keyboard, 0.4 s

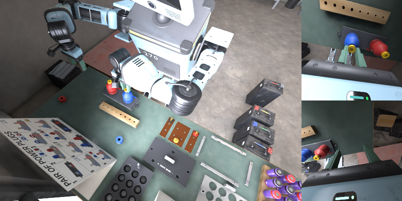R -381 580 587, 0 100 1, -86 0 51, 70. L -113 620 464, 0 100 1, -86 0 51, 22. Base. Camera 754, 3 85 53, 100 -3 0

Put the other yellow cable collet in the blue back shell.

L> d1 f2 w1 x22
